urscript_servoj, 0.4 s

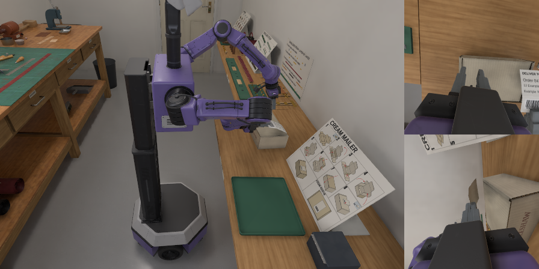R joints 103 21 46 125 -37 110 5, 518 -56 150, 98 10 -15, -15 -1 -99, 0. L joints 129 11 33 85 -35 -54 54, 607 118 152, 24 0 -97, -9 -100 -2, 28. Torso joints 739. Base. Camera 44 -1055 841, 11 79 -60, 99 -11 5
servoj([1.8056, 0.3715, 0.7955, 2.1825, -0.6539, 1.9216, 0.0833]) # right
rq_move(254) # right
servoj([2.2441, 0.1840, 0.5711, 1.4776, -0.6123, -0.9511, 0.9385]) # left
rq_move(180) # left
set_torso([0.739])
set_base([0.000, 0.000, 0.0000])

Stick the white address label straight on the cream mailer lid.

servoj([1.7236, 0.1728, 0.9065, 2.0160, -0.5498, 1.9409, 0.0364]) # right
rq_move(255) # right
servoj([2.2464, 0.1579, 0.5484, 1.4562, -0.5931, -0.9303, 1.0331]) # left
